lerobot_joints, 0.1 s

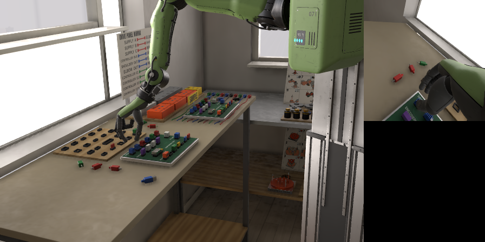R joints -64 124 104 -28 157, 466 -433 79, 6 14 -99, 84 -54 -3, 22, tips 15 29 124, 24 65 125, 7 66 125, -10 40 66. Torso joints 836. Base. Camera 1061 755 545, -54 -79 -30, -82 57 -4
{"j1.pos": -63.9, "j2.pos": 124.3, "j3.pos": 103.9, "j4.pos": -28.5, "j5.pos": 156.9, "grip.pos": 23, "thumb_x.pos": 15.2, "thumb_y.pos": 28.7, "thumb_z.pos": 123.9, "index_x.pos": 23.9, "index_y.pos": 65.1, "index_z.pos": 125.2, "middle_x.pos": 6.6, "middle_y.pos": 65.6, "middle_z.pos": 125.2, "ring_x.pos": -9.8, "ring_y.pos": 40.3, "ring_z.pos": 66.0, "t1.pos": 835.9, "forward.pos": 0.0, "left.pos": 0.0, "turn_left.pos": 0.0}

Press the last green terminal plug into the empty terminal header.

{"j1.pos": -63.9, "j2.pos": 124.2, "j3.pos": 104.0, "j4.pos": -28.5, "j5.pos": 156.9, "grip.pos": 23, "thumb_x.pos": 15.2, "thumb_y.pos": 27.8, "thumb_z.pos": 123.9, "index_x.pos": 23.9, "index_y.pos": 65.0, "index_z.pos": 125.2, "middle_x.pos": 6.6, "middle_y.pos": 66.2, "middle_z.pos": 125.0, "ring_x.pos": -9.8, "ring_y.pos": 40.3, "ring_z.pos": 65.5, "t1.pos": 835.3, "forward.pos": 0.0, "left.pos": 0.0, "turn_left.pos": 0.0}
